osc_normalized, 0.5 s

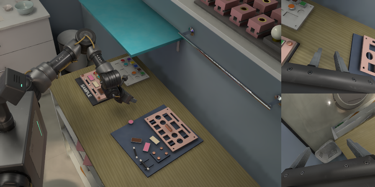R 416 -450 258, 0 0 -100, 0 100 0, 110. L 550 424 61, 55 37 -75, 56 -83 0, 37. Base. Camera 421 -803 1289, 10 71 -69, 99 -14 0

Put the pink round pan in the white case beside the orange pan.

[0.000, 0.000, 0.000, 0.000, 0.000, 0.000, -1.00, -0.101, -0.602, -0.034, 0.004, -0.007, 0.130, 0.32, 0.000, 0.000, 0.000]
